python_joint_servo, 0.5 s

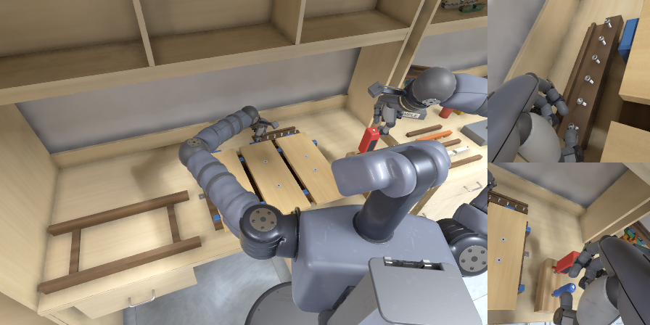R joints 146 35 -87 116 -70 95 -98, 360 -81 1135, 0 0 -100, 100 0 0, 10, tips 18 29 106, 18 65 108, 6 43 74, -10 40 66, -22 39 59. L joints 90 44 -98 78 81 -46 18, 681 241 790, 1 0 -100, -94 35 0, 10, tips 17 -29 106, 18 -65 108, 6 -44 74, -10 -40 66, -21 -39 60. Torso joints 532. Base. Camera -271 243 1624, 69 5 -72, 8 -100 1
right.servo_j([2.541, 0.617, -1.520, 2.027, -1.229, 1.661, -1.707])
right.gripper.move(0.010)
right.move_thumb(0.018, 0.029, 0.106)
right.move_index(0.018, 0.065, 0.108)
right.move_middle(0.006, 0.043, 0.074)
right.move_ring(-0.010, 0.040, 0.066)
right.move_little(-0.022, 0.039, 0.059)
left.servo_j([1.570, 0.777, -1.718, 1.357, 1.411, -0.797, 0.309])
left.gripper.move(0.010)
left.move_thumb(0.017, -0.029, 0.106)
left.move_index(0.018, -0.065, 0.108)
left.move_middle(0.006, -0.044, 0.074)
left.move_ring(-0.010, -0.040, 0.066)
left.move_little(-0.021, -0.039, 0.060)
torso.move(0.532)
base.move(0.000, 0.000, 0.000)

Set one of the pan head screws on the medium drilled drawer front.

right.move_thumb(0.017, 0.029, 0.106)
right.move_little(-0.021, 0.039, 0.059)
left.servo_j([1.560, 0.775, -1.718, 1.353, 1.406, -0.789, 0.309])
left.gripper.move(0.003)
left.move_thumb(0.017, -0.034, 0.106)
left.move_index(0.018, -0.060, 0.108)
left.move_ring(-0.011, -0.040, 0.066)
